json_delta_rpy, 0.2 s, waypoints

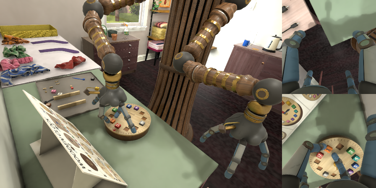R 716 -86 68, 0 0 -100, -99 16 0, 32, tips 0 -26 179, 141 0 161, 0 26 179, -141 0 162. L 629 439 106, 0 0 -100, 0 -100 0, 195, tips 0 110 179, 110 0 179, 0 -110 179, -110 0 179. Base. Camera 1187 284 603, -76 -37 -54, -50 86 10

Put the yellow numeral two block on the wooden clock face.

{"right": {"position": {"x": -11.3, "y": -16.0, "z": 16.3}, "rotation": {"roll": 0.0, "pitch": 0.0, "yaw": -3.5}, "grip": 0.17, "thumb": {"thumb_x": 0.0, "thumb_y": 0.4, "thumb_z": 0.0}, "index": {"index_x": 4.5, "index_y": 0.0, "index_z": -2.8}, "middle": {"middle_x": -0.3, "middle_y": -0.3, "middle_z": 0.0}, "ring": {"ring_x": -4.3, "ring_y": 0.0, "ring_z": -3.6}}, "left": {"position": {"x": 0.1, "y": 0.4, "z": -0.2}}, "base": {"forward": 0.0, "left": 0.1, "turn_left": 0.0}}
